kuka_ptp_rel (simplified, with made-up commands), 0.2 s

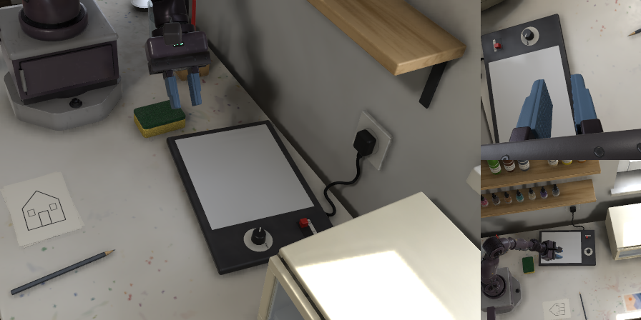R joints -25 15 5 136 -103 26 -42, 357 120 212, 66 -9 -75, -19 -98 -5, 23. Camera 1007 -190 781, -60 40 -70, 47 88 9

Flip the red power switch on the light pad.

PTP_REL {A1 1.15, A2 8.55, A3 1.85, A4 -5.31, A5 -14.33, A6 0.98, A7 8.73}
GRIP(8.4)
